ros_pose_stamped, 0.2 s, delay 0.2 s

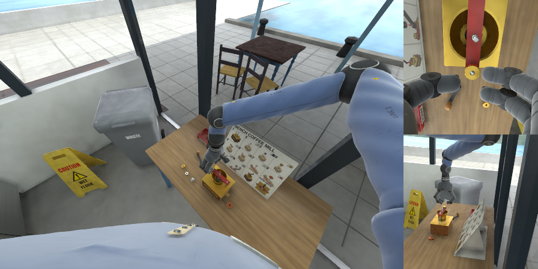R 523 73 200, 0 1 -100, -87 49 1, 26, tips 0 -25 158, 15 24 160, -15 24 160. Camera 132 19 947, 61 19 -77, 29 -96 0
pose: {position: {x: 0.5225, y: 0.0734, z: 0.1998}, orientation: {x: -0.507, y: 0.862, z: 0.005, w: 0.002}}
gripper: {position: 0.0265}
thumb: {thumb_x: 0.0000, thumb_y: -0.0250, thumb_z: 0.1583}
index: {index_x: 0.0152, index_y: 0.0240, index_z: 0.1600}
middle: {middle_x: -0.0152, middle_y: 0.0239, middle_z: 0.1599}

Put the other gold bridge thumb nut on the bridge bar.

pose: {position: {x: 0.5321, y: 0.1353, z: 0.2130}, orientation: {x: -0.507, y: 0.862, z: 0.005, w: 0.000}}
gripper: {position: 0.0259}
thumb: {thumb_x: 0.0000, thumb_y: -0.0251, thumb_z: 0.1582}
index: {index_x: 0.0152, index_y: 0.0241, index_z: 0.1600}
middle: {middle_x: -0.0152, middle_y: 0.0237, middle_z: 0.1598}
